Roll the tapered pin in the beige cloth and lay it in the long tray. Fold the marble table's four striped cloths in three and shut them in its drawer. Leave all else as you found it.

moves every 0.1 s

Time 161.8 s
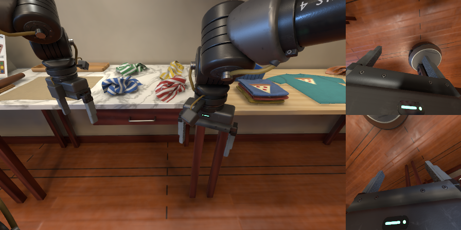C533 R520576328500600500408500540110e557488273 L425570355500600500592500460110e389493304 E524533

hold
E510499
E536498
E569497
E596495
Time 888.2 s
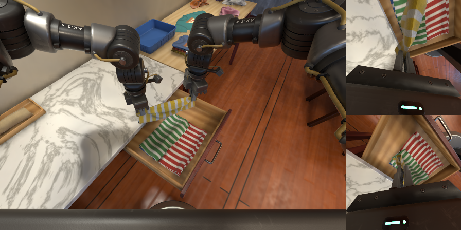C554 R520630366499600503538504408005e568536332 L469630345498600504538504408006e416535330 E500554

R494508505502482501500 L509509475502482501500
R493509504502482501500 L510509475501482501500e513504503
R492509503502483501500 L511508475501483501500e520495502
R491509502501483501500 L511508476501483501500e522497502
R491509502501483501500 L512509477501483501500
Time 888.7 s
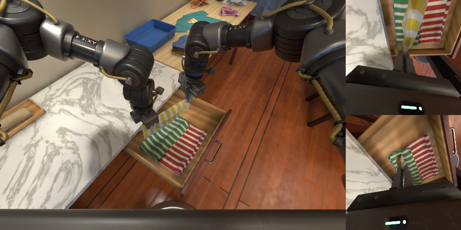C554 R516634368495600505565507425005e564538332 L474634332495600506565508424006e424536331 E500554

R492511502501485501500 L511512481500485501500
R493515501501487501500 L509515485500487500500
R496518501501491501500 L507518490500491500500
R498520501501495500500 L507520493500494500500
R499522500500496500500 L506522494500496500500
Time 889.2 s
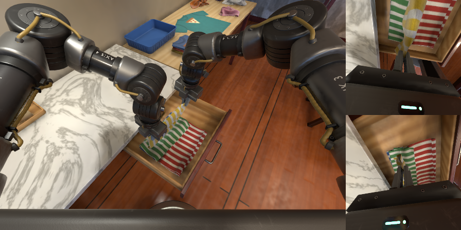C554 R513643369493600505579509439005e562543333 L479643325493600505579508439006e432544332 E500554

R500522500500496500500 L506523495501496500500
R500522499500497500500 L505523496501497500500
R501521499500497500500 L505521496500497500500
R503520498 L505519496
R504517498 L505517496
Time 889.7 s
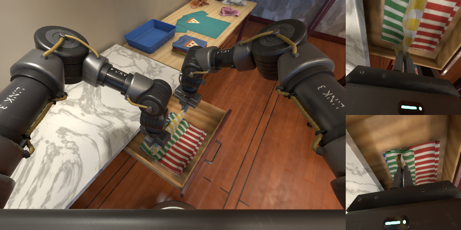C554 R514654369493600504582508444005e560551333 L482654322493600505582509444006e436555332 E500554

R505516498e500508500 L505517497
R505516497 L505516497
R505516496 L505516496
R505515496 L505515496
R506515496 L505515496
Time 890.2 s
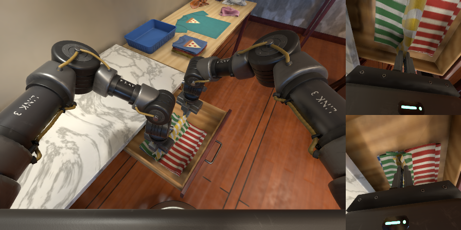C554 R516663367493600505582508444005e561557332 L485663321493600505582509443006e440562331 E500554

R506514496 L506514496
R505513496 L506513496
R505511496 L505511496
R503507497
L500502499
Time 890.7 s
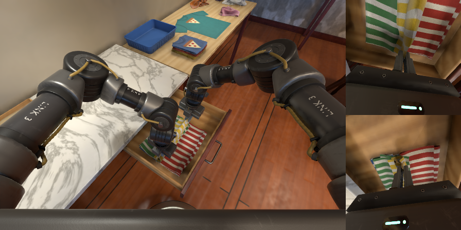C554 R519669365493600505582508444005e562561332 L487669319493600505582509443006e443568330 E500554

hold
hold
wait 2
R504502498 L504502498
R507505496 L507505495
R509507494 L509506494
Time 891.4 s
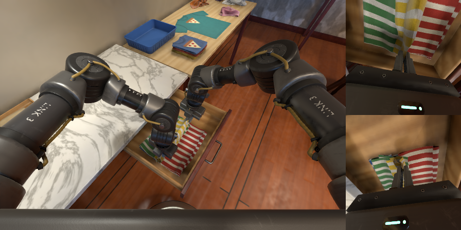C554 R520670364493600505582508444005e564562332 L489670318493600505582509443006e444569330 E500554

R509507494 L510506494501499500500
R508507494 L509507494
R508508494 L508508494
R508509495e510509498 L508508494
R508509495e510511498 L508509495499500499500
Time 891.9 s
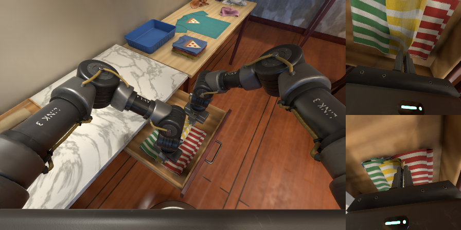C554 R525674361493600505582508444005e568564331 L493674315493600505582509444006e450573328 E500554

R508508495500500499500e510511497 L508509495
R508508494 L508508494
R507508494 L507508494500500499500
R507508494499500499500 L507508494
R508508495 L507508495499500499500
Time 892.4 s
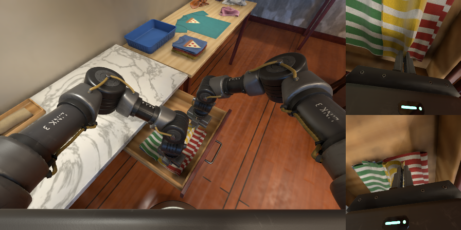C554 R529679359494600504582507444005e572569330 L497679312494600504583507444006e452577326 E500554

R508508496e506509497 L508508495e502513495
R507508495500500499500e508511496 L507508495500500499500e500514495
R506507495e506510497 L506507496500500499500e500514495
R504504497e505506498 L504504497
hold
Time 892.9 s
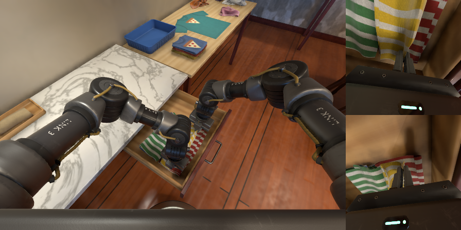C554 R532682357495600504582506443005e575573329 L500682310495600503582506444006e453583324 E500554

hold
hold
hold
R502500499499499500510 L502500498500500500510
R504500497499499499516 L504500497499500500515
R505500496 L505501497
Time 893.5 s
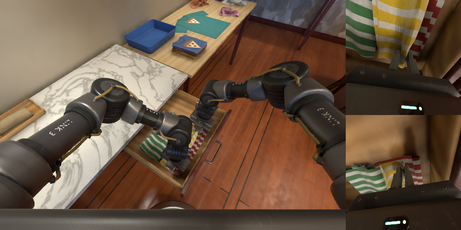C554 R533683356496600503583505444015e576573329 L502683309496600503582505444021e454584324 E500554

R504501496500500499523 L504501497500500499512
R504501497 L504500496500500499500
R504500497499500499511 L504500496499500499510
R505500497 L504500497
R505500497 L504500497
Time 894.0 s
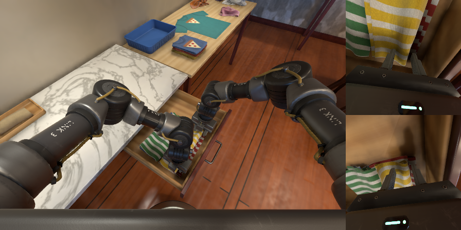C554 R536683354497600502583503444042e577573329 L504683308497600502582504444042e455584323 E500554

L503500498
hold
hold
hold
hold
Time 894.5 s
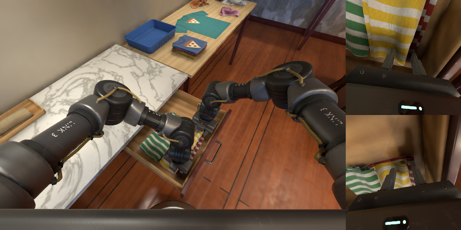C554 R536683354497600502583503444042e578573329 L504683307497600502582504444042e456585323 E500554

R500495500 L500494500
R499489500 L499489501
R499486501 L498487501
R498486502499500500506 L496487500500500499506
R497486507 L492485500
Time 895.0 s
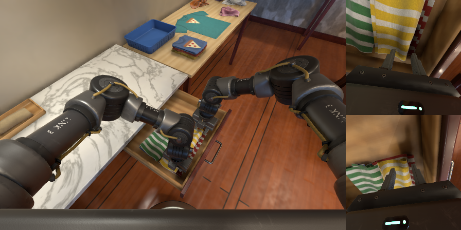C554 R535677355497600501583503444042e579570329 L503677307498600502583503444042e454582324 E500554

R496485511499500499513 L488484500499500499513
R495484514499500498500 L486485499499500499500
R494484515499500498505 L484485499499500499505
R495486513 L486486499499500499500
R497489511499500499500 L489489499499500499500
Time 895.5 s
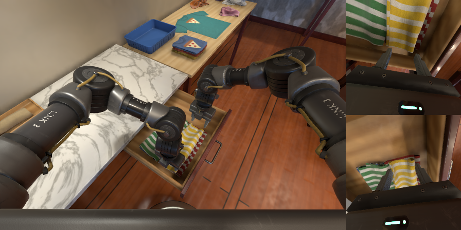C554 R533669362500600500583500444060e574565331 L496669307500600500583500444060e446577328 E500554

R499494506 L494494500
R499498502 L498498500
hold
hold
hold
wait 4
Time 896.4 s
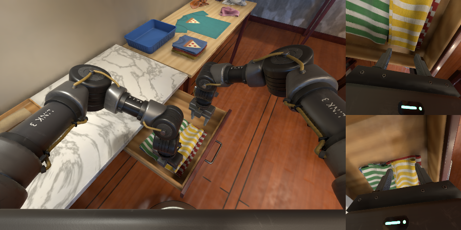C554 R533668363500600499583500444060e572564331 L495668307500600500582500443060e443576328 E500554

R500503495 L504503502
R499506490 L509506505
R499509487501501500500 L512508506e510503498
R499509486 L513509507500500500503e511502498
R498509486 L512510507
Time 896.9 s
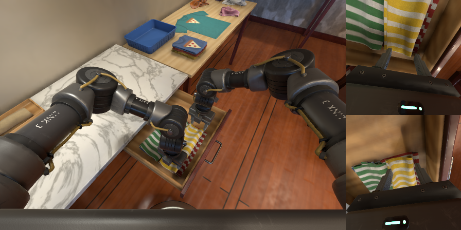C554 R532672358500600500582500443060e574566331 L499672310500600500583500444060e447577327 E500554

R498509488 L512509506
R499510490 L509509504
R500510494 L505510503
R500511497 L502510501
R499511499 L501511500
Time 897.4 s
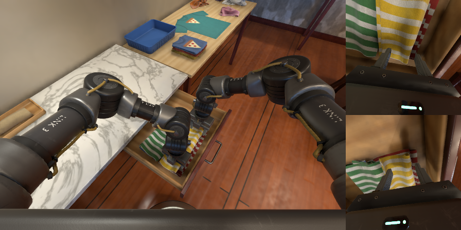C554 R532678353500600500582500443060e574570330 L503677312500600500583500444063e451580326 E500554

R500512500 L500511500
R500511500 L500511500500500500497
R499508500 L499508501
R498505501500500500496 L499505501500500499494
R497502501 L497502501
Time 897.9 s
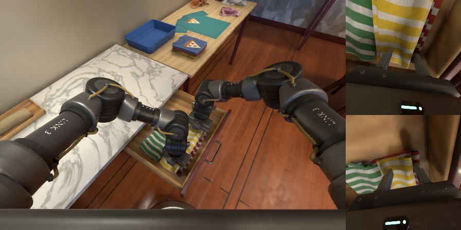C554 R531682354500600500582500443056e572574329 L503682312501600500583499444057e450583324 E500554

R497500502500500500496 L496500502500500500497
R497499503e495497501 L497499502
R497500503500500500497 L497499502500500500497
R496500502 L497500502
R496500501500500500497 L496500502500500500497
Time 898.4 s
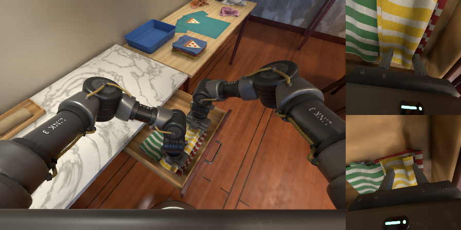C554 R529682355500600500582500443047e570573329 L501682313500600500583499444048e449583325 E500554

R496500502 L496500502
R497501502501500500497 L497500502
R497501502 L497501502
R497500502500500500500 L497501502
hold
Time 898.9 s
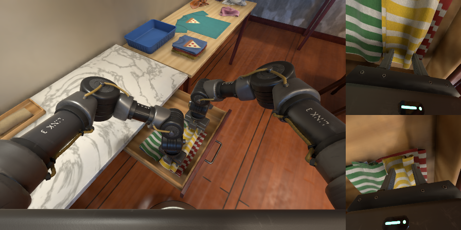C554 R528682356500600500582500443044e568574329 L499682314500600500582500443048e447583325 E500554

R499500501 L500500500500500500497
L500500500
hold
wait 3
R500501500500500500497 L500501500
R499503500500499500500 L500503500500500500497
